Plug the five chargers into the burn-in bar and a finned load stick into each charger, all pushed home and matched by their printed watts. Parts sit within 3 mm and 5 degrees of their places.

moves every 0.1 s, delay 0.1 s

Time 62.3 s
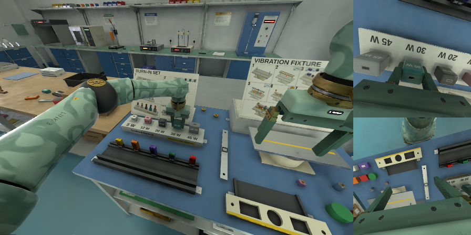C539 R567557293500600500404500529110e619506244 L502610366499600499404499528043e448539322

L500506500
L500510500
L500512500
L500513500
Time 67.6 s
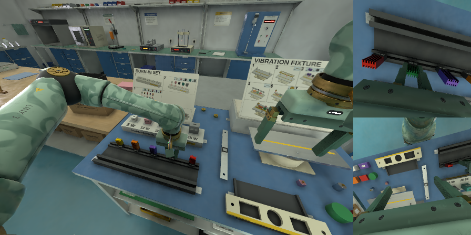C539 R567557293500600500404500529110e619506244 L496612324499600500404499527025e429531320

L474471524
L468478531
L465484534
L464487534
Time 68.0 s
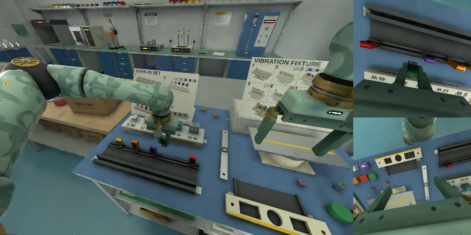C539 R567557293500600500404500529110e619506244 L487601332500600499404500527025e419526317

L464488534
L464489535
L464490535
L464490535
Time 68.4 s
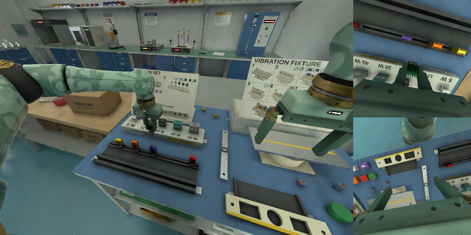C539 R567557293500600500404500529110e619506244 L470595349499600499404500527025e409527313

L464490535501500500500
L464490535
L465491536
L466494537501500501500
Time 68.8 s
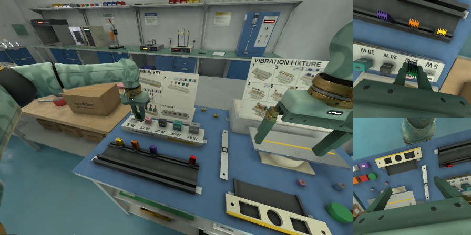C539 R567557293500600500404500529110e619506244 L454591364500600499404500527025e406528312

L469499537
L474504534502500501500
L485512525
L494518515
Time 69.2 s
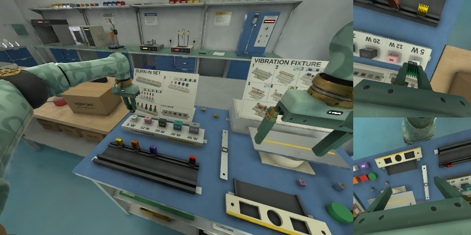C539 R567557293500600500404500529110e619506244 L441590378499600498404500527025e411531315

L499517507
L501512502
L501506500
hold
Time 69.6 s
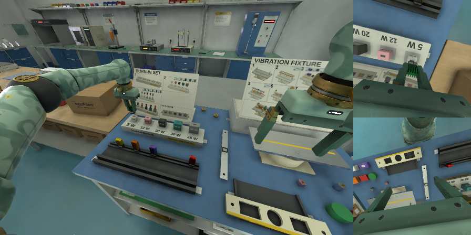C539 R567557293500600500404500529110e619506244 L438597384499600500404499527025e414535317

hold
L500504499
L500509499
L500510500
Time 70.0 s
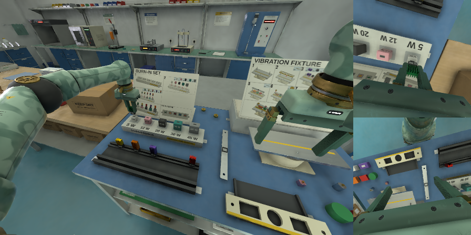C539 R567557293500600500404500529110e619506244 L438598384499600500404499527025e414536317

L500509500
L500509499
L500512499
L500511500
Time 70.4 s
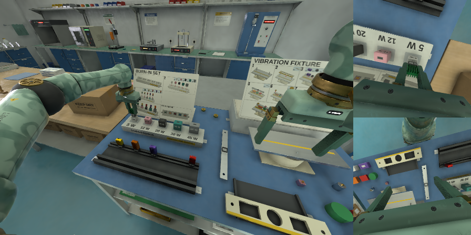C539 R567557293500600500404500529110e619506244 L438601384498600500404498527025e414538317

hold
hold
L500502499
L500499499
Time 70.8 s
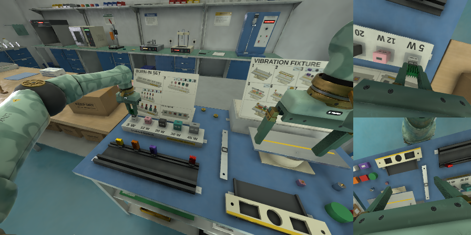C539 R567558293500600500404500529110e619506244 L438603384498600500404498527025e415538318

L500498499
hold
hold
L500498499500500500520
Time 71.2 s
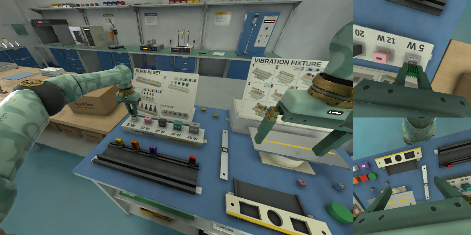C539 R567557293500600500404500529110e619506244 L439602384498600500404499527025e414538317

hold
hold
hold
L499498495e495495498
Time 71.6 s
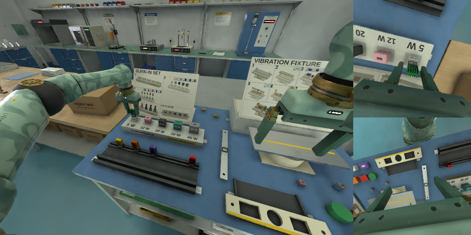C539 R567557293500600500404500529110e619506244 L439602384498600500404499527045e414538317

L497495487e485491493
L495492475
L493491460
L492492450
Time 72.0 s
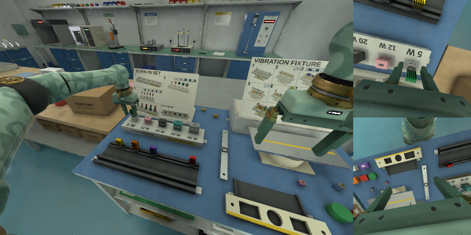C539 R567558293500600500404500529110e619506244 L437600376498600500404498527045e408535314

L492494446
L493498447
L493502449
L494507456
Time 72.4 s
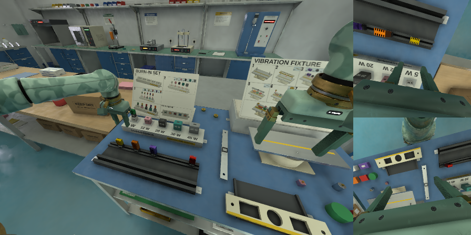C539 R567558293500600500404500529110e619506244 L434598354499600501404498527045e390533301

L495512466498500500500
L496514478
L497513489
L499509496
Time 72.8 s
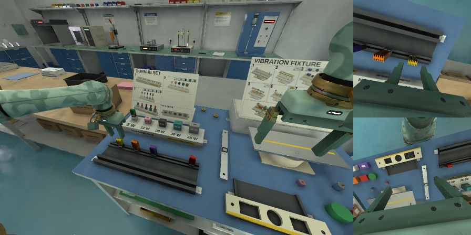C539 R567558293500600500404500529110e619506244 L432603342498600500404498527045e382536293

hold
hold
hold
L500510500
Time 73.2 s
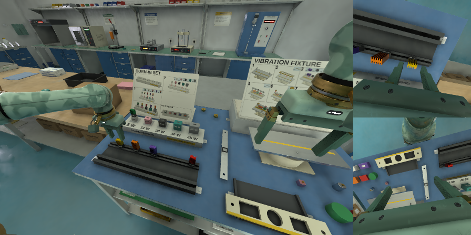C539 R567558293500600500404500529110e619506244 L432605341499600500404499527045e381537293

L500520500
L500522500
L500518500
L500513499
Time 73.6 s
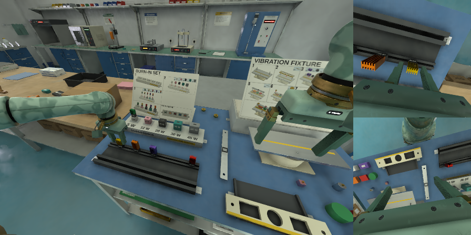C539 R567558293500600500404500529110e619506244 L432613341498600499404499527045e382539294

L500510499
hold
L500501500
hold
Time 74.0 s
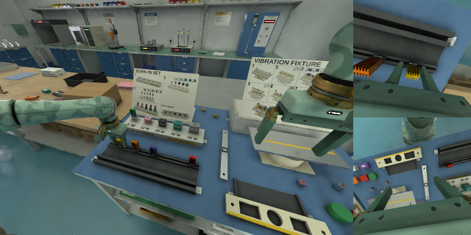C539 R567558293500600500404500529110e619506244 L432616341498600499404499527045e383540295

L500500499500500499460
L500500499500500499460
L500499500500500500466
L500499500
hold
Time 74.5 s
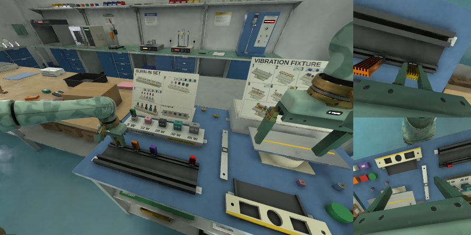C539 R567558293500600500404500529110e619506244 L432616341499600499404499527025e382540294

hold
L500491499e499494499
L501482501
L506473508
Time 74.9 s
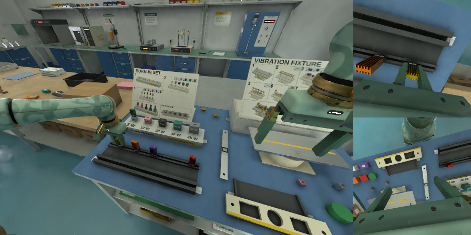C539 R567557293500600500404500529110e619506244 L432614341499600500404499527025e382539294

L513467516
L520467524
L525471530
L527475533
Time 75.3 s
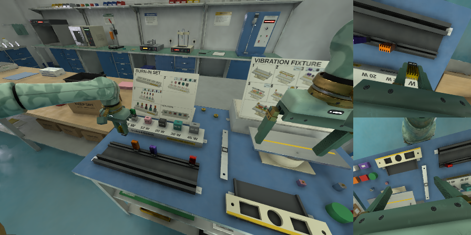C539 R566557293500600500404500529110e619506244 L437602348499600499404499527025e387534299

L528477535
L528479535
L528481536
L526488536
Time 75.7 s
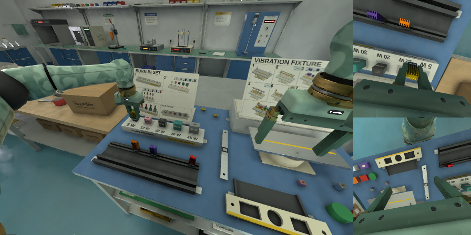C539 R566557293500600500404500529110e619506244 L451591365499600499404500527025e402529310

L523496533
L515508524
L507517513e516506506
L502516505e505506502
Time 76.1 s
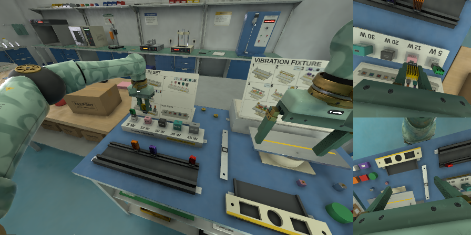C539 R566557293500600500404500529110e619506244 L459591377499600498404499527025e419530318

L500511501e501506501
L499506500
hold
hold
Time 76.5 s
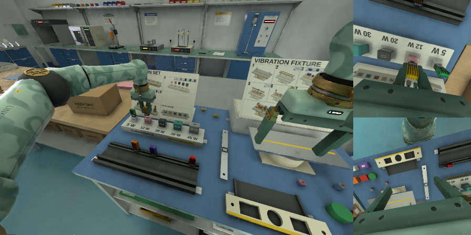C539 R567557293500600500404500529110e619506244 L460596378499600499404499527025e421532319

hold
L500504500
L500509500
L500510500
L499508500
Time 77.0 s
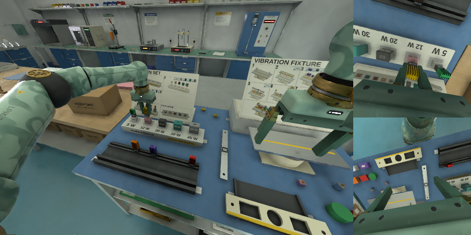C539 R567557293500600500404500529110e619506244 L460598378499600499404499527025e421533319

L499510499
L500513499
L500511500500500500500
L500507500
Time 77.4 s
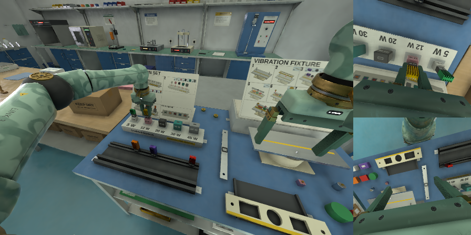C539 R567557293500600500404500529110e619506244 L460600378499600500404499527025e421535319

hold
hold
L499502499
L500499499
L500498499
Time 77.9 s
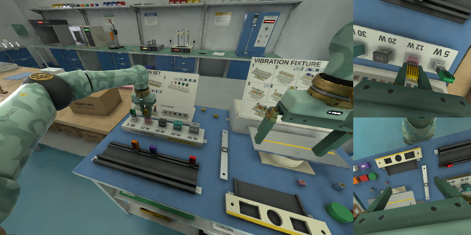C539 R567557293500600500404500529110e619506244 L460601378499600500404499527025e420535319

hold
hold
hold
L500498499500500500520
hold
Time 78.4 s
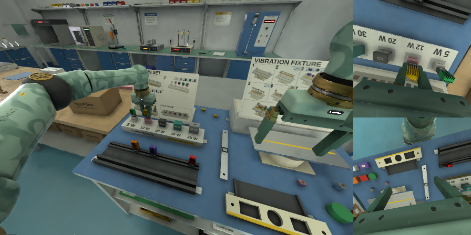C539 R567557293500600500404500529110e619506244 L460601378499600500404499527027e420535319

hold
hold
L498498496
L496493488
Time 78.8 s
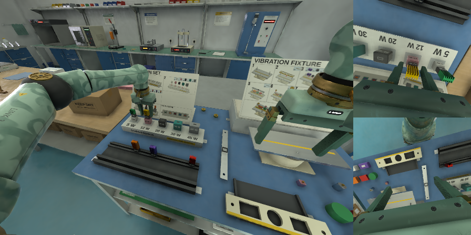C539 R567557293500600500404500529110e619506244 L460600378499600500404499527045e420534319

L497487476
L499481463
L507481455
L518485453
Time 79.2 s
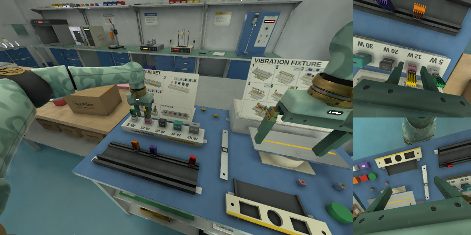C539 R567557293500600500404500529110e619506244 L459594366499600501404499527045e412530315

L529492455e500485497
L537497459
L541500463498500500500
L544502466
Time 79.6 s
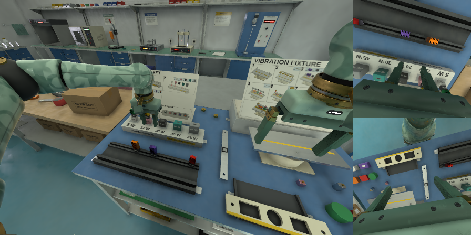C539 R567557293500600500404500529110e619506244 L473591348499600501404499527045e410524313

L546503467
L546504468
L546505468
L545506469
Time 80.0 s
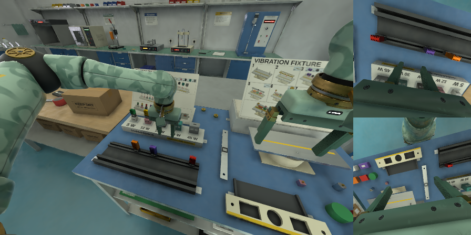C539 R567557293500600500404500529110e619506244 L492593334499600500404499527045e423521317

L544507469
L542509471
L536512475500500500500
L527515481
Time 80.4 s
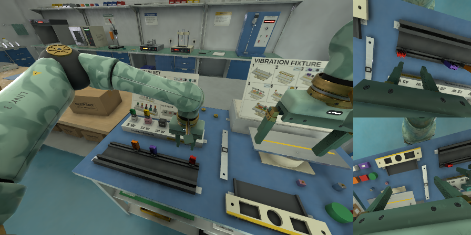C539 R567557293500600500404500529110e619506244 L511597321499600500404499527045e441520319

L517516488
L507513495
L502509499
hold
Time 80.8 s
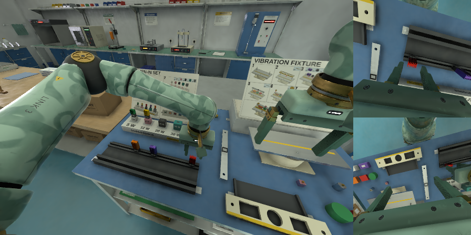C539 R567557293500600500404500529110e619506244 L517603317499600500404499527045e450523320

hold
hold
L500511501
L500522501
